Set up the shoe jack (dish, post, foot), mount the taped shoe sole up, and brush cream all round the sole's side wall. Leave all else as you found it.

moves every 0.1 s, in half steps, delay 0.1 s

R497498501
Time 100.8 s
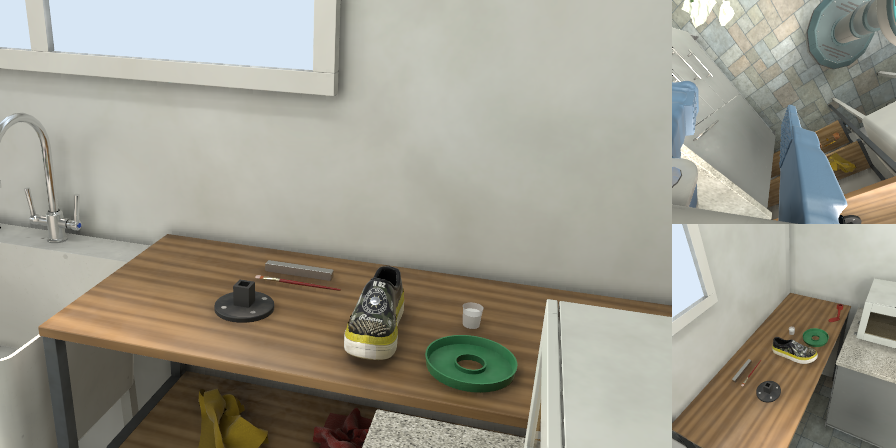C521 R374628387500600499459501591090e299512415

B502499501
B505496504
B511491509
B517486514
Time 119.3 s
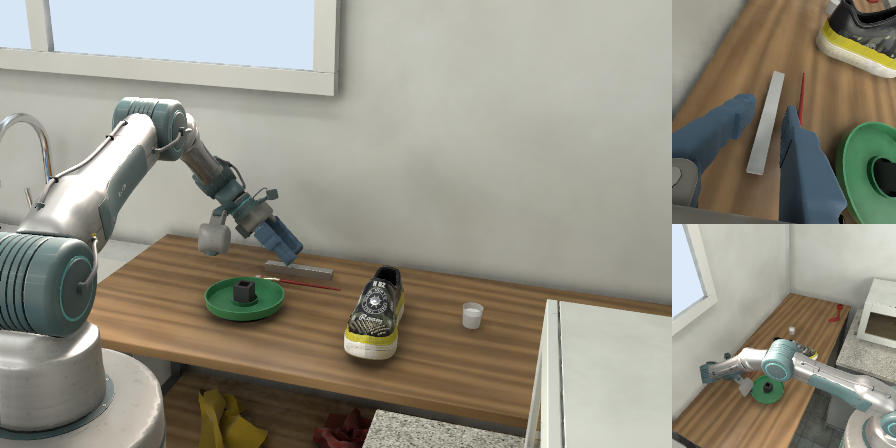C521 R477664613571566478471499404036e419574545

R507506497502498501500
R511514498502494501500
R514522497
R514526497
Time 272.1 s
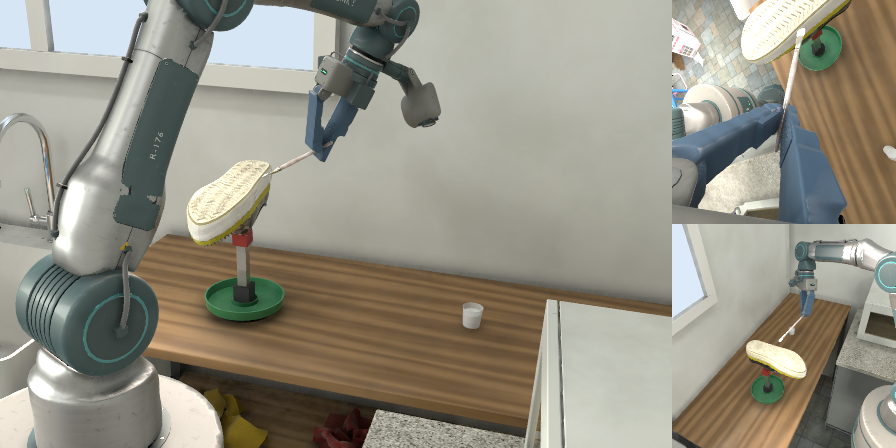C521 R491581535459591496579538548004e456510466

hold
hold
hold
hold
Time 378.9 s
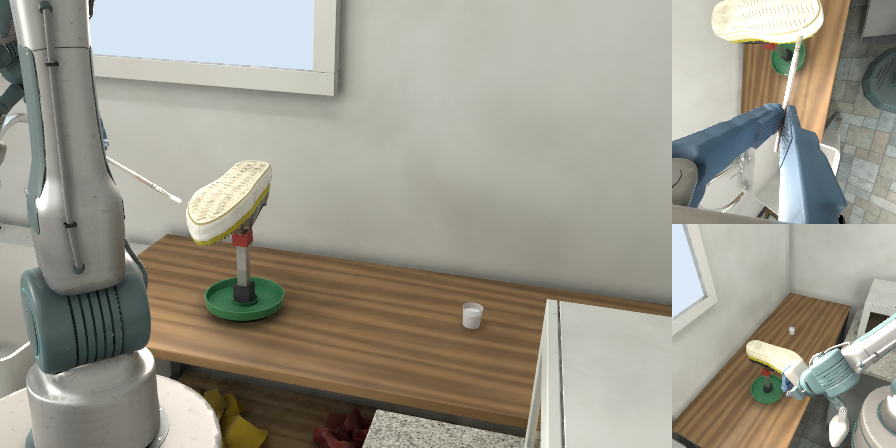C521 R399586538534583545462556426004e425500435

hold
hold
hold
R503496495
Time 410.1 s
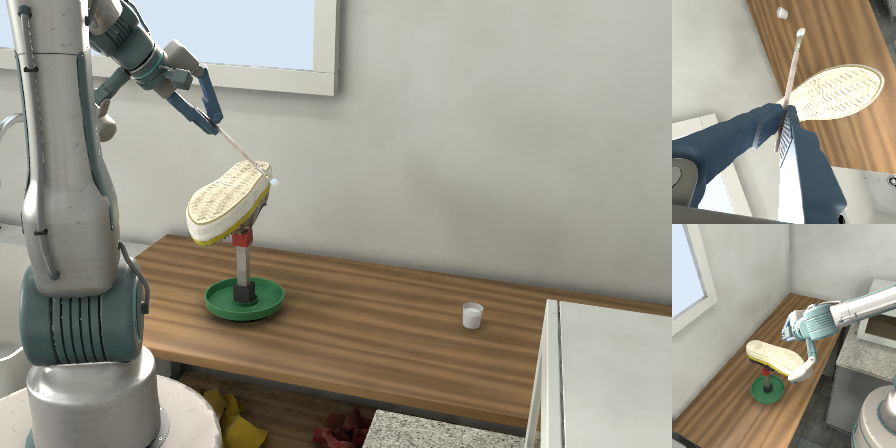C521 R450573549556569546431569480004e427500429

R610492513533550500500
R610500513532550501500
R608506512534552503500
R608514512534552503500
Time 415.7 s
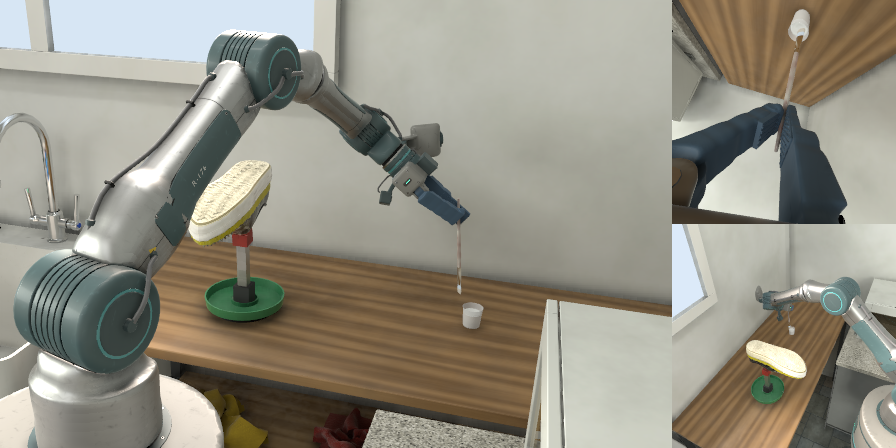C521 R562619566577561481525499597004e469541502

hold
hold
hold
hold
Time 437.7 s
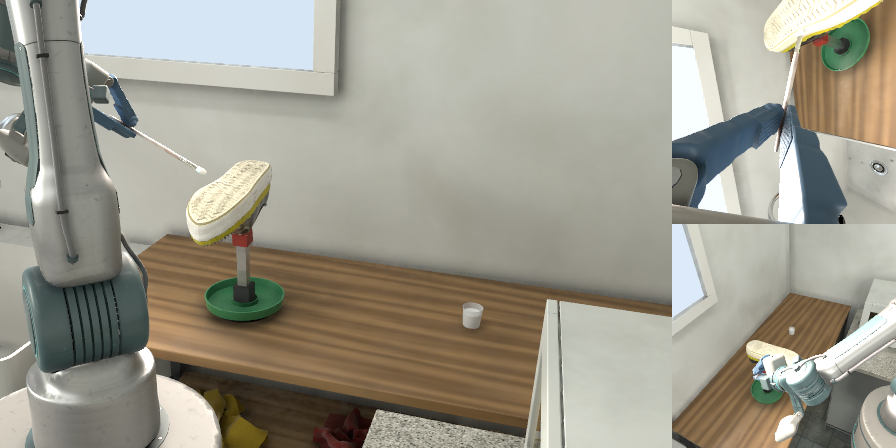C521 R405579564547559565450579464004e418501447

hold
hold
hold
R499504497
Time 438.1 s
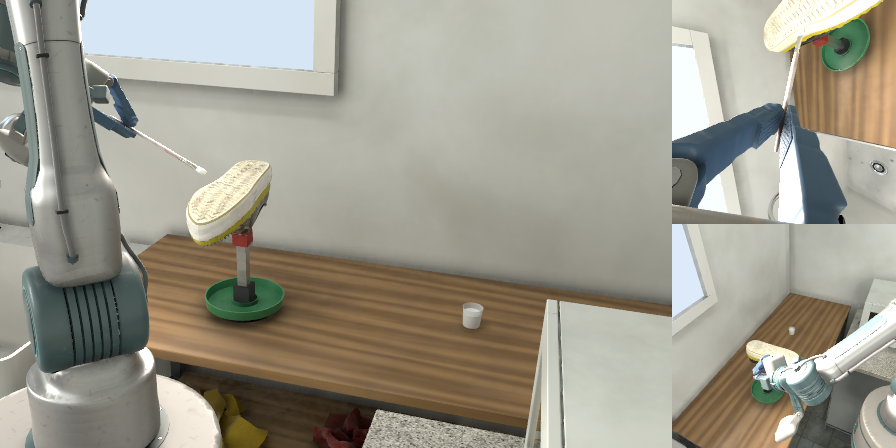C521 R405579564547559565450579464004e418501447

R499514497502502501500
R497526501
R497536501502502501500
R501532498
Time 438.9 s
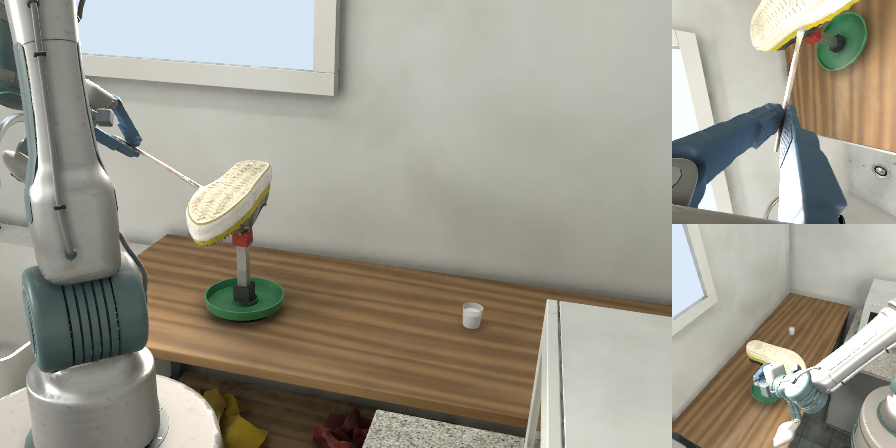C521 R408588566547559565449579466004e416502451

R520492532
R516494541
R518492540
R514492530
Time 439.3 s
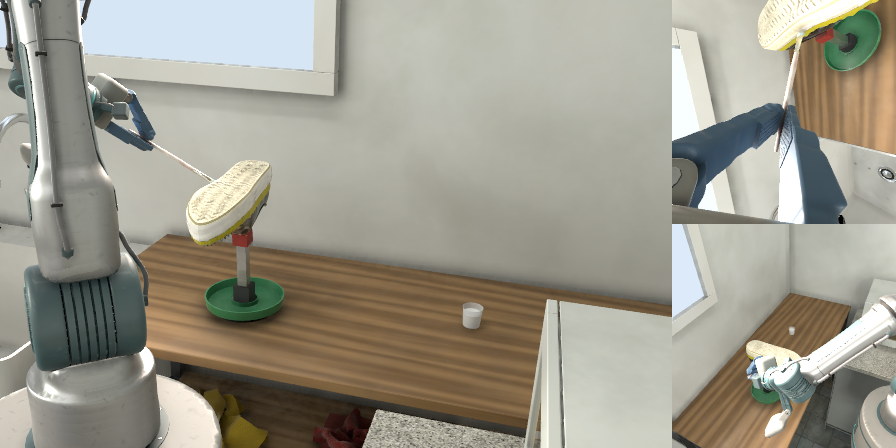C521 R412587574548559565449579466004e416503456

R510490521502500501500
R505484510
R503480499
R498482485
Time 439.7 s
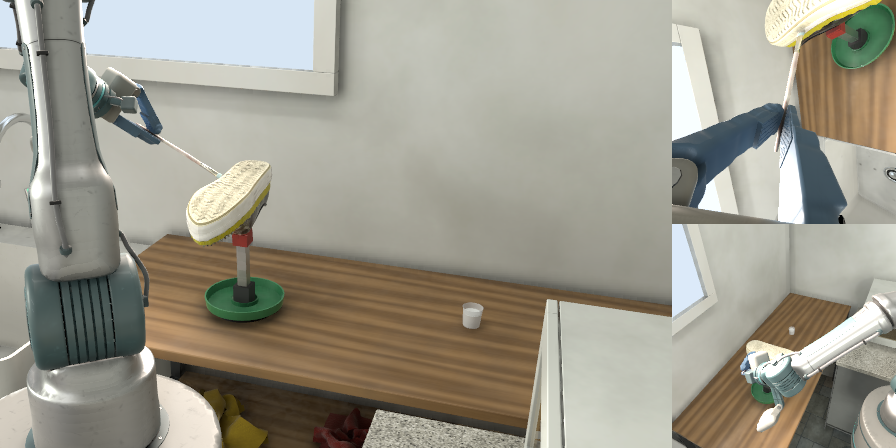C521 R413585578547559565448579466004e416504458

R493490474
R489496465
R486500458
R485500453
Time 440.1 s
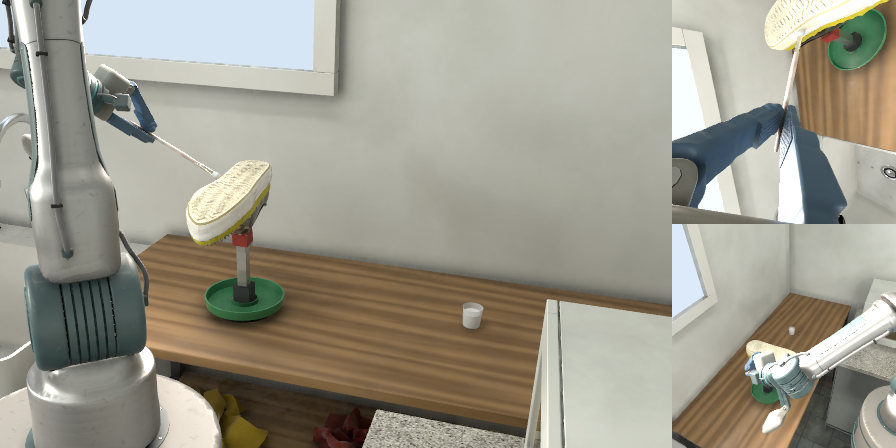C521 R411584572547559566448579466004e416503454

R485502453
R485502453
R486502455
R486500455
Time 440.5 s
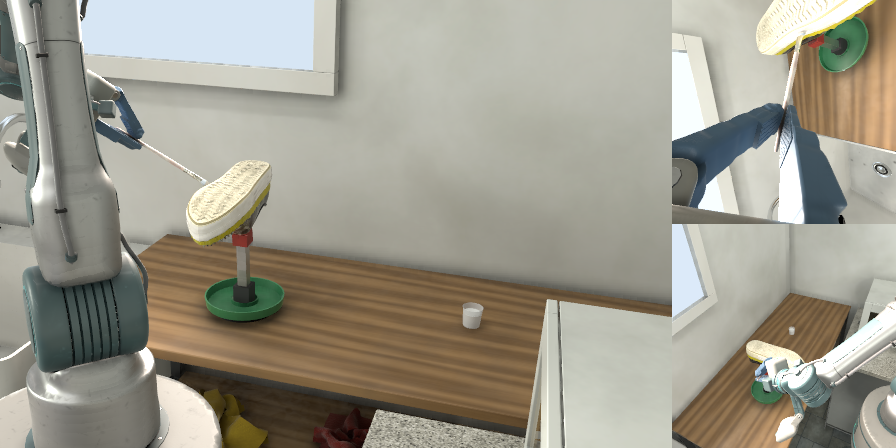C521 R407584563547559566448579467004e418502448

R484502454
R485502453
R487504454
R490504460
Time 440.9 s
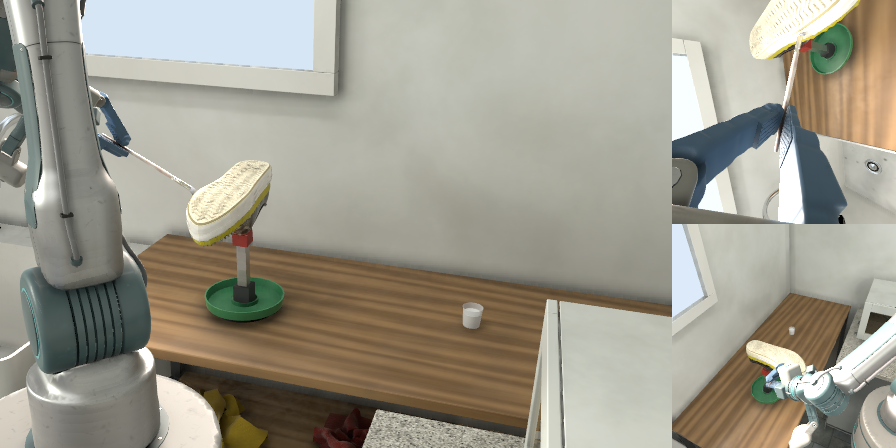C521 R404585553547559566448579466004e419501443

R494506468
R497510482
R502514494
R503512507
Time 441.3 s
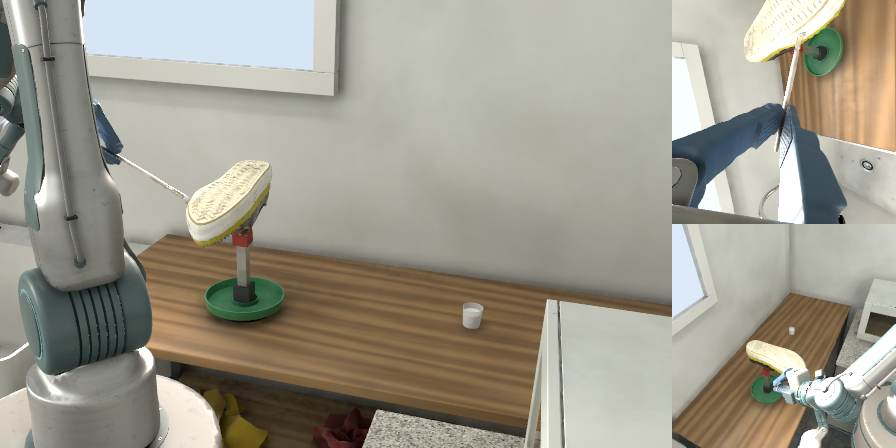C521 R402588548547559565448579466004e420500441

R505506515
R510498525
R515490536
R518490540
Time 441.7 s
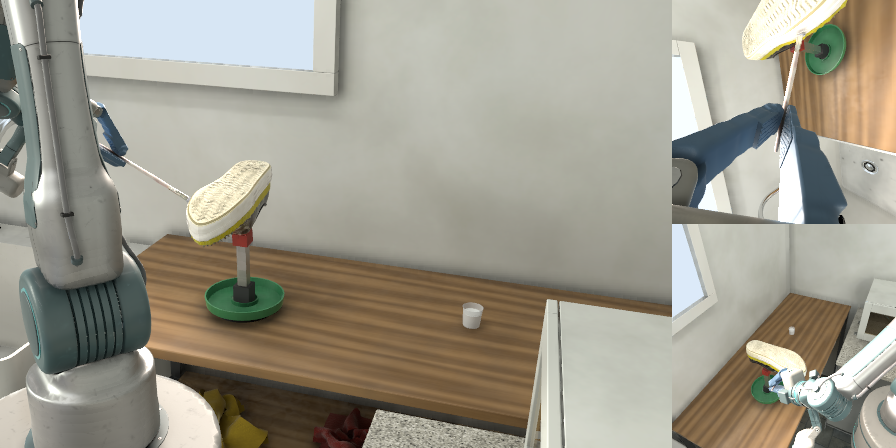C521 R404589553547559565448578466004e419501444

R518492540
R518492540
R514494537
R502498530
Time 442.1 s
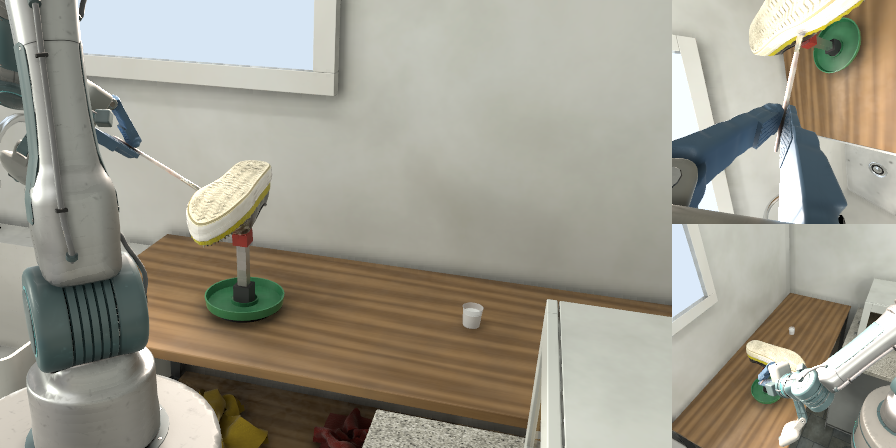C521 R407588563547560565448578466004e417502449

R490500520
R485490509
R487478499
R494464491
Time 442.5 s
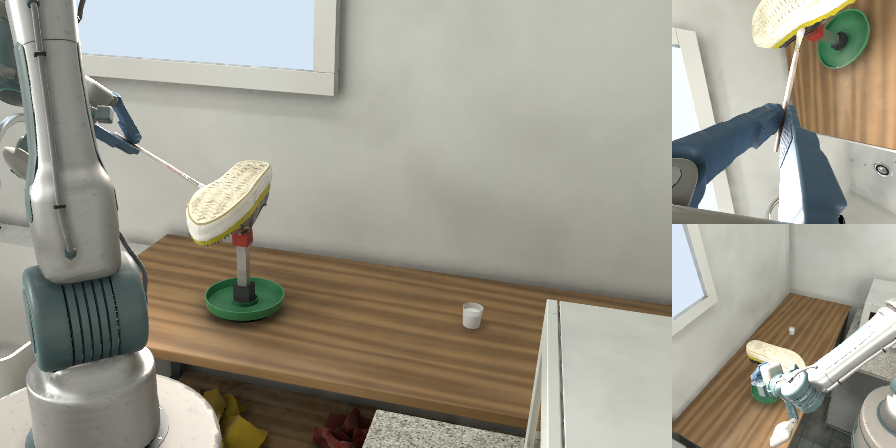C521 R405587567547559565448579466004e415503453

R499458487
R500466488
R500476493
R498486496
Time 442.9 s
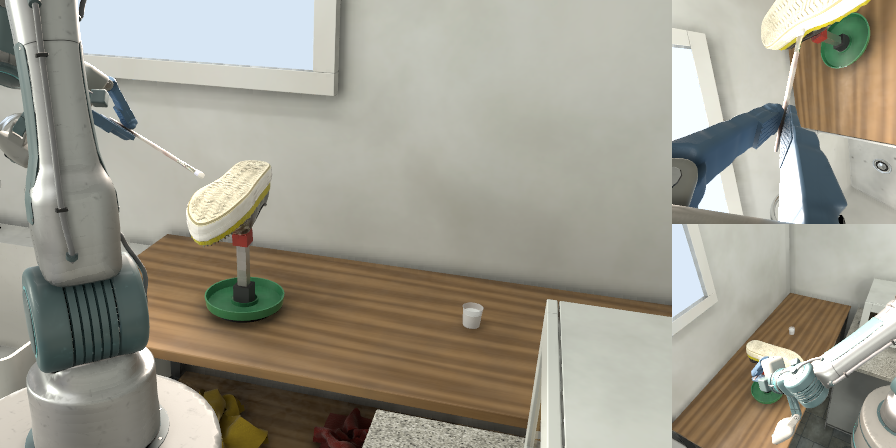C521 R405580565547559565448579466004e417502449

hold
R502498497
hold
hold
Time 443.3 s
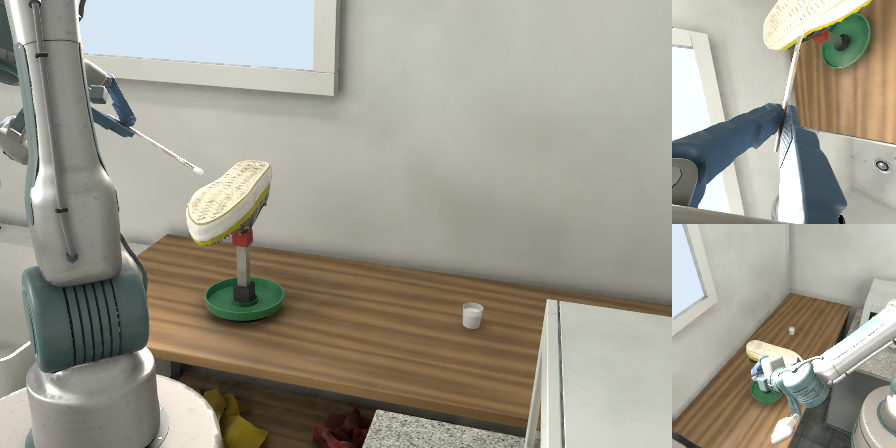C521 R404579565547559565448579466004e417502449

hold
hold
hold
hold
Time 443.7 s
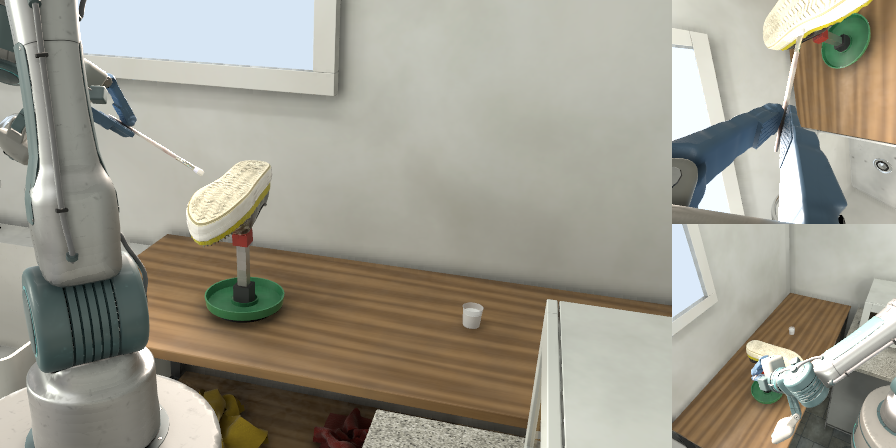C521 R404579565547559565448579466004e417502449

hold
hold
hold
hold
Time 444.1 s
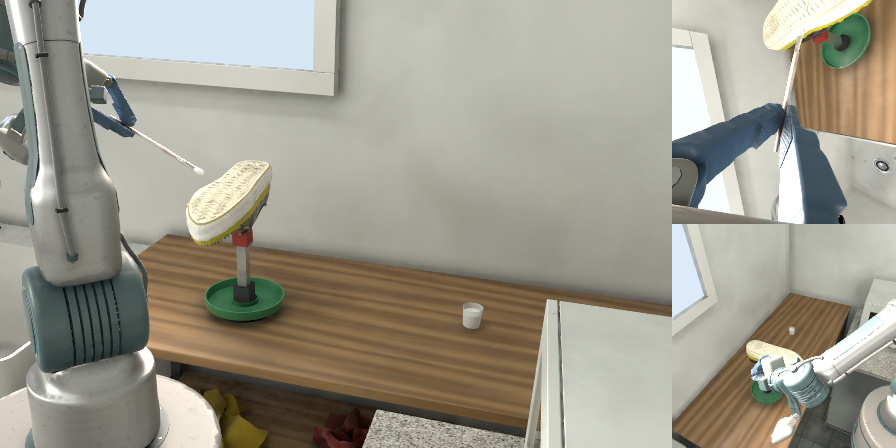C521 R404579565547559565448579466004e417502449

hold
hold
hold
hold
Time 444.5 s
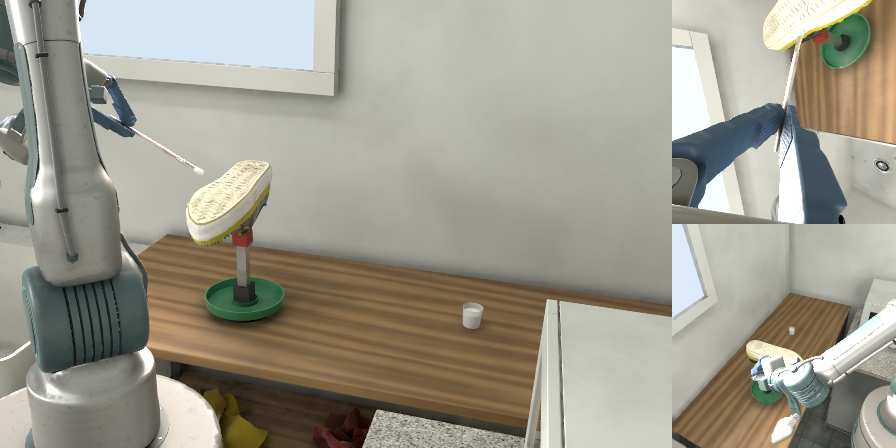C521 R404579565547559565448579466004e417502449

hold
hold
hold
hold
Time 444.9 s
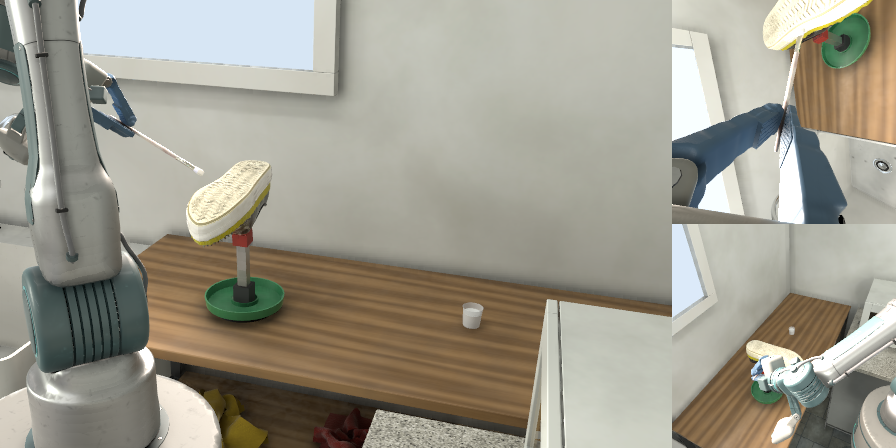C521 R404579565547559565448579466004e417502449

hold
hold
hold
hold
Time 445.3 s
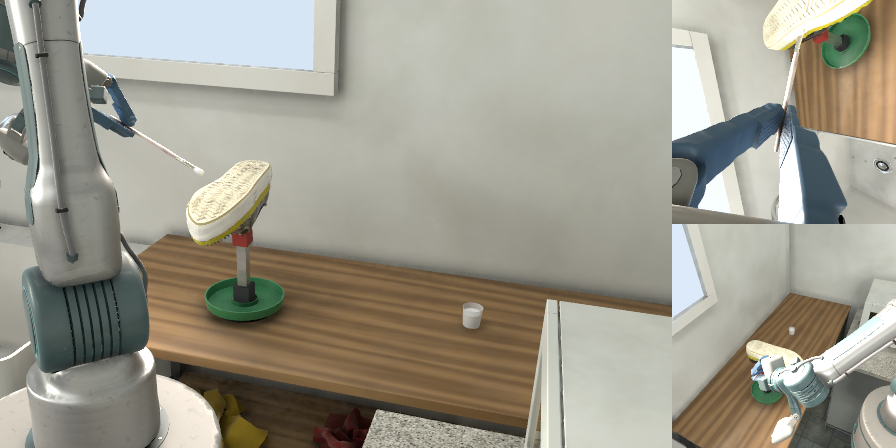C521 R404579565547559565448579466004e417502449

hold
hold
hold
hold
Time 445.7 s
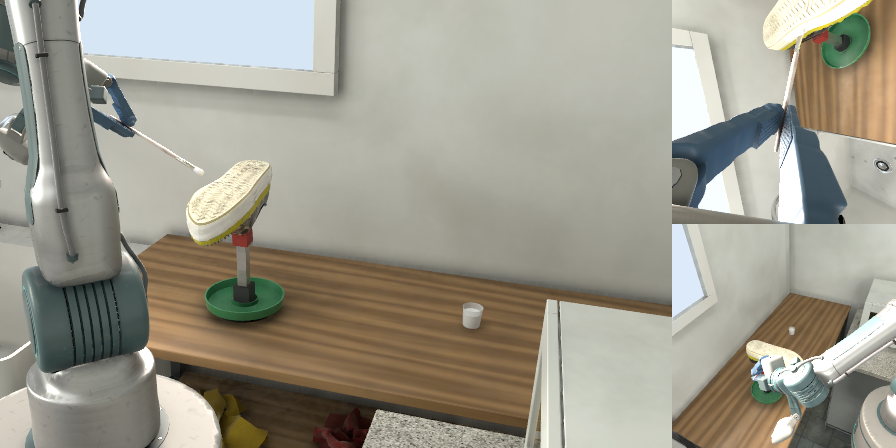C521 R404579565547559565448579466004e417502449

hold
hold
hold
hold
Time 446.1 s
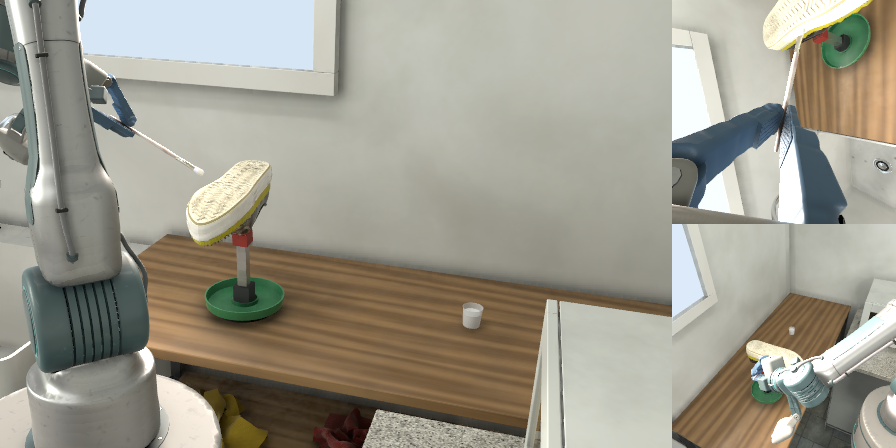C521 R404579565547559565448579466004e417502449

hold
hold
hold
hold
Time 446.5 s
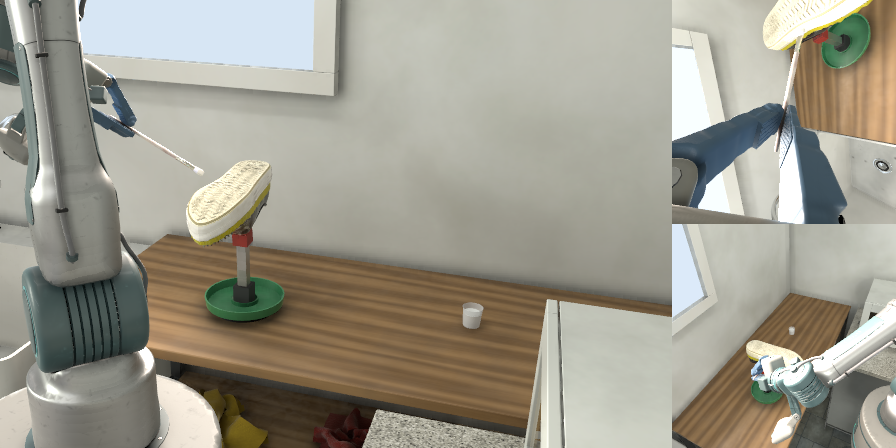C521 R404579565547559565448579466004e417502449

hold
hold
hold
hold
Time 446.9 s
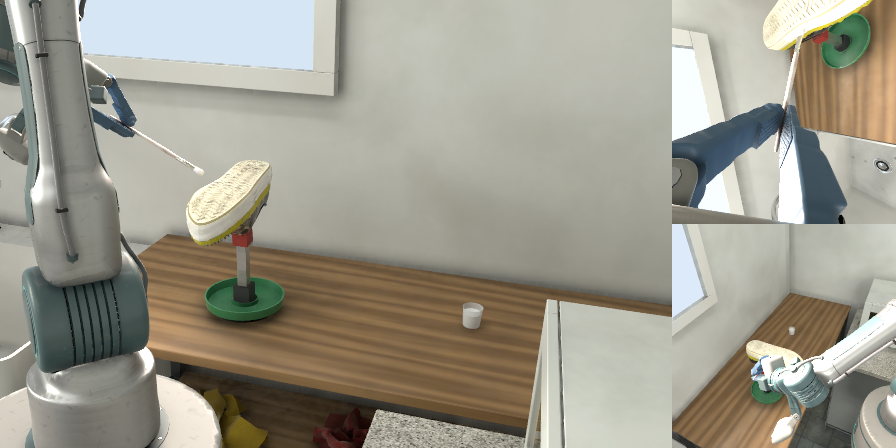C521 R404579565547559565448579466004e417502449

hold
hold
hold
hold
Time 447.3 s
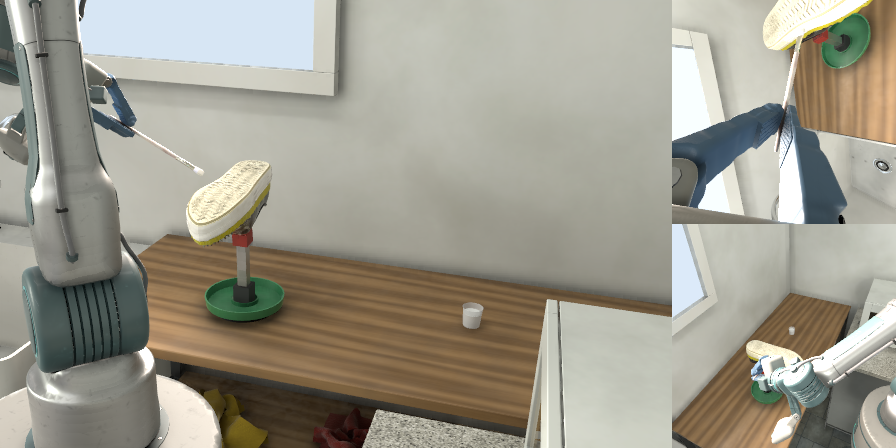C521 R404579565547559565448579466004e417502449

hold
hold
hold
hold
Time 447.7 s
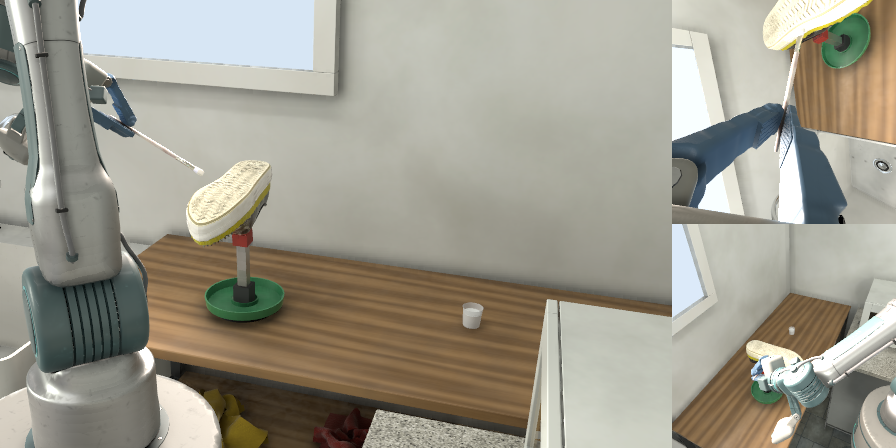C521 R404579565547559565448579466004e417502449

hold
hold
hold
hold
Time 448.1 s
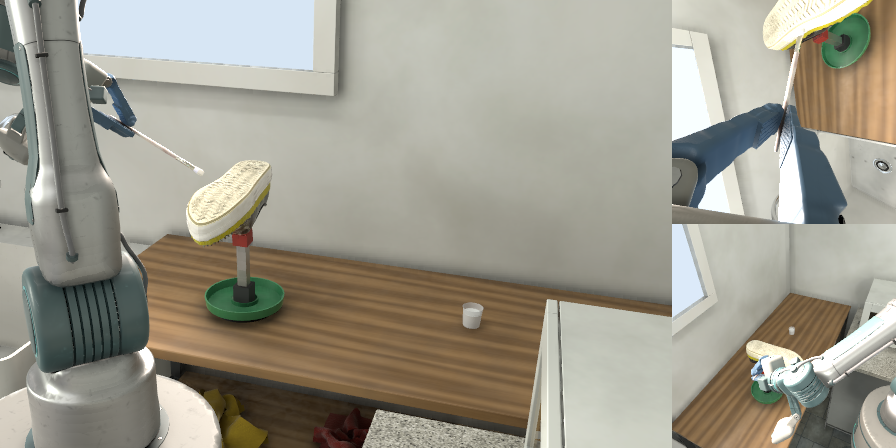C521 R404579565547559565448579466004e417502449

hold
hold
hold
hold
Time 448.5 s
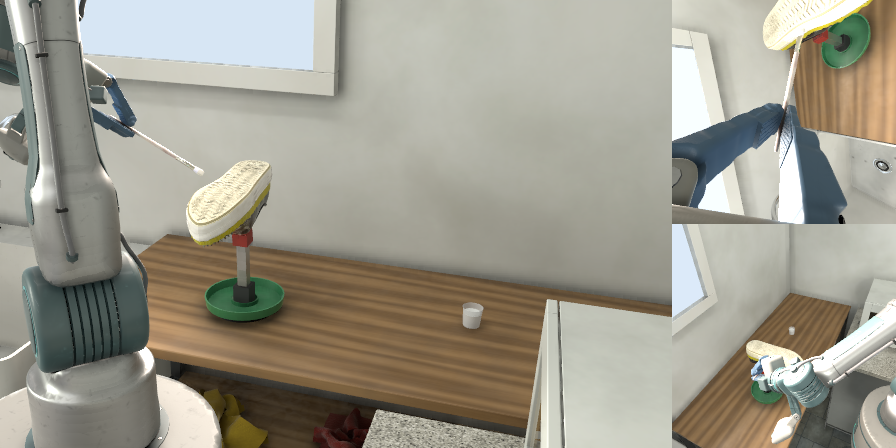C521 R404579565547559565448579466004e417502449

hold
hold
hold
hold
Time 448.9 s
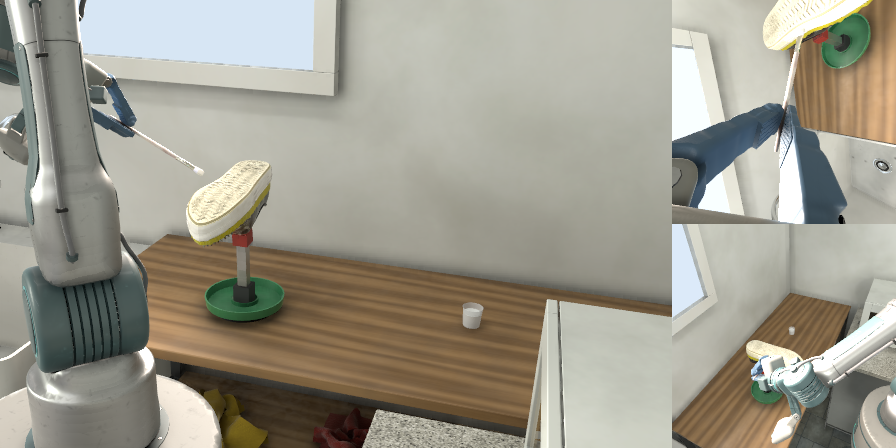C521 R404579565547559565448579466004e417502449

hold
hold
hold
hold
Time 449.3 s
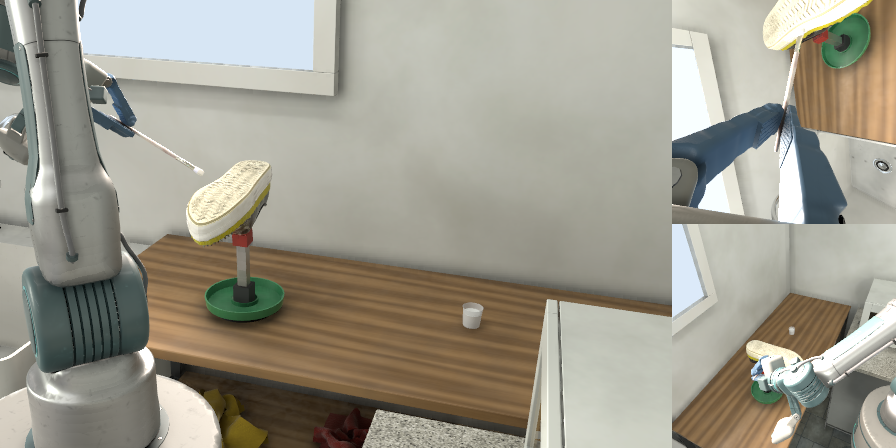C521 R404579565547559565448579466004e417502449

hold
hold
hold
hold
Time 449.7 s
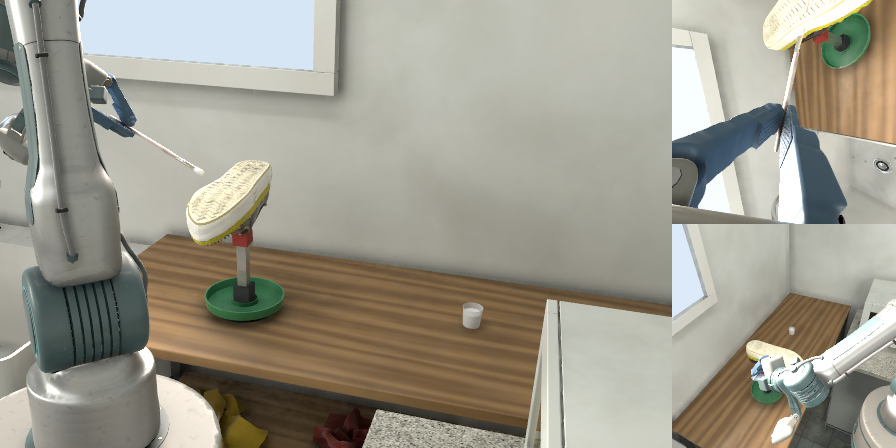C521 R404579565547559565448579466004e417502449

hold
hold
hold
hold
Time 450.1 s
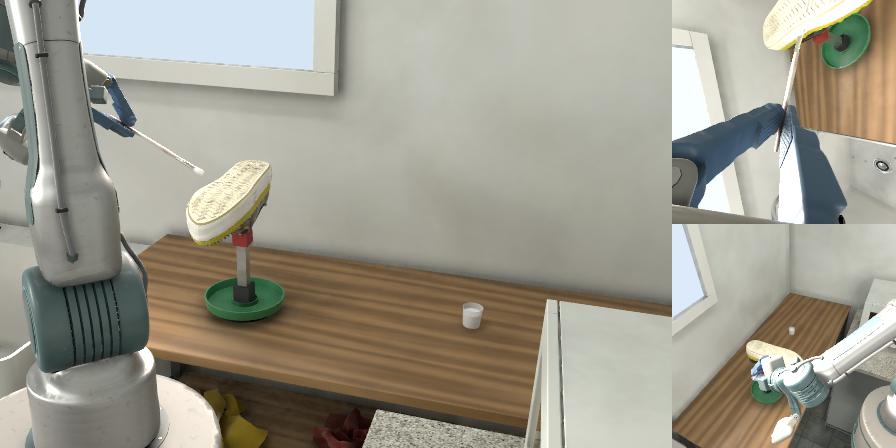C521 R404579565547559565448579466004e417502449

hold
hold
hold
hold
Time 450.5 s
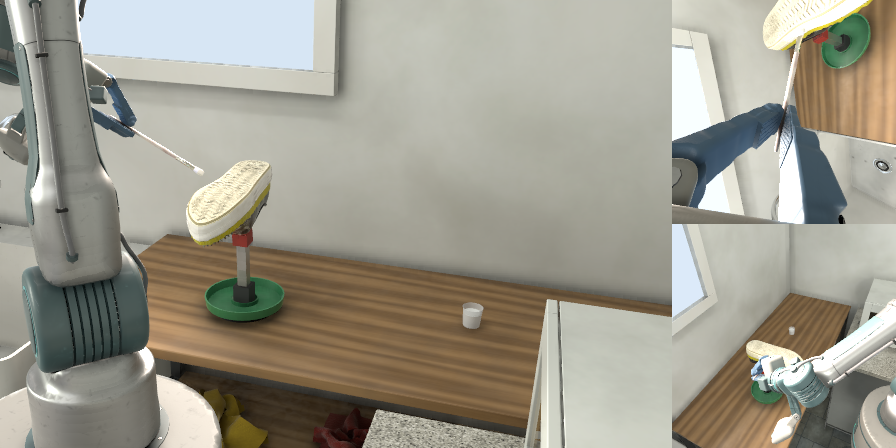C521 R404579565547559565448579466004e417502449

hold
hold
hold
hold
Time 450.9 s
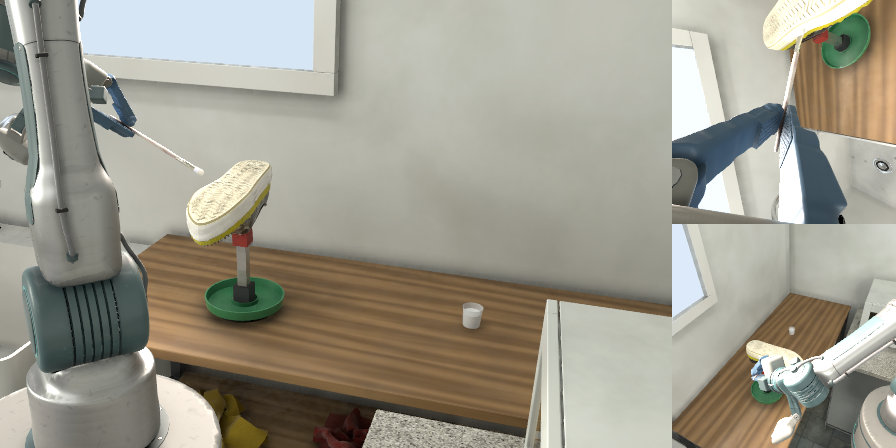C521 R404579565547559565448579466004e417502449

hold
hold
hold
hold
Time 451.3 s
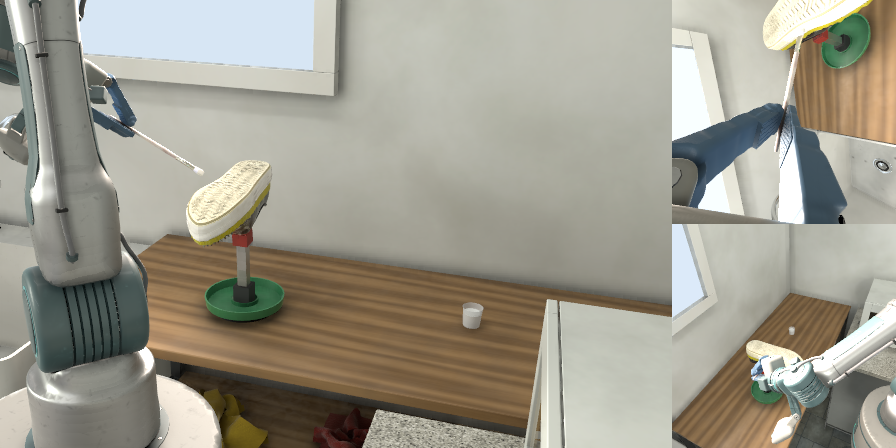C521 R404579565547559565448579466004e417502449

hold
hold
hold
hold
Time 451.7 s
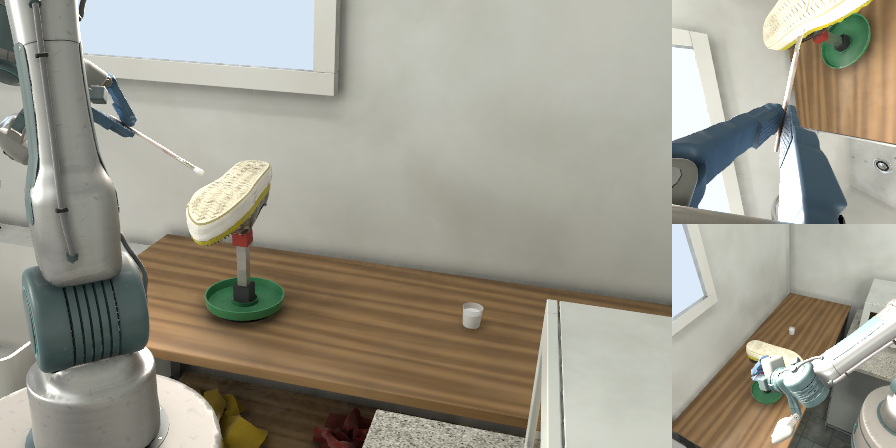C521 R404579565547559565448579466004e417502449

hold
hold
hold
hold
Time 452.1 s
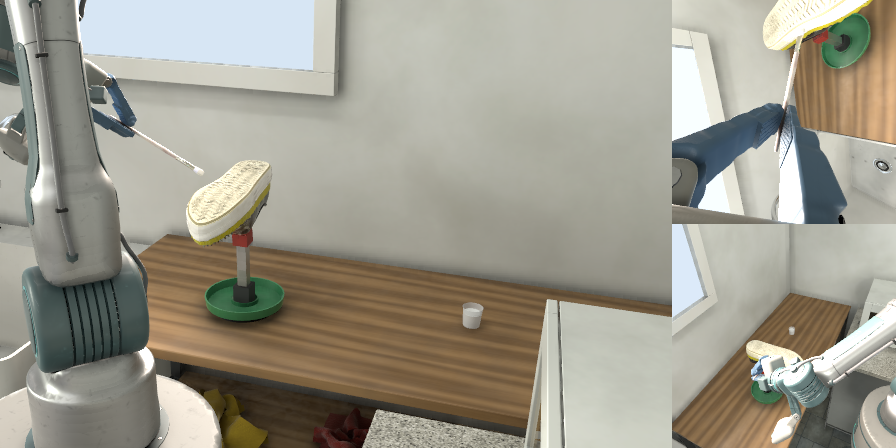C521 R404579565547559565448579466004e417502449

hold
hold
hold
hold
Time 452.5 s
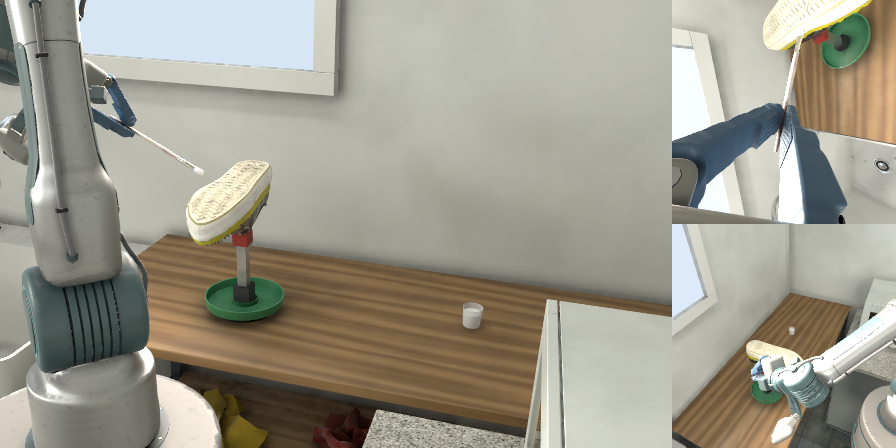C521 R404579565547559565448579466004e417502449

hold
hold
hold
hold
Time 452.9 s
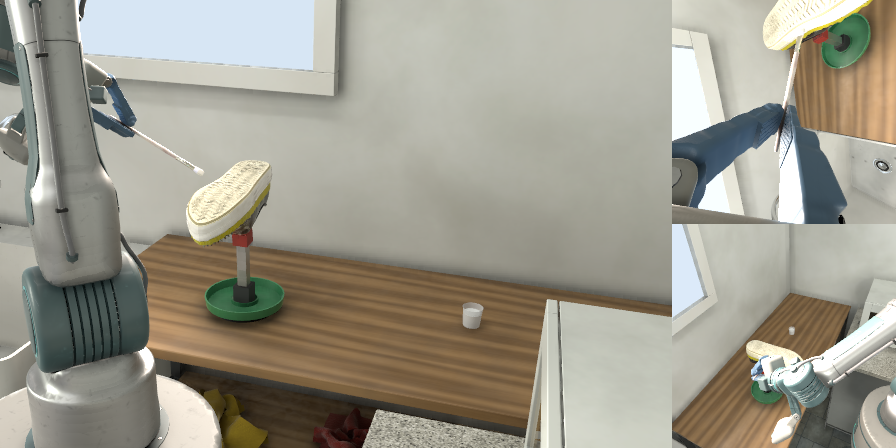C521 R404579565547559565448579466004e417502449

hold
hold
hold
hold
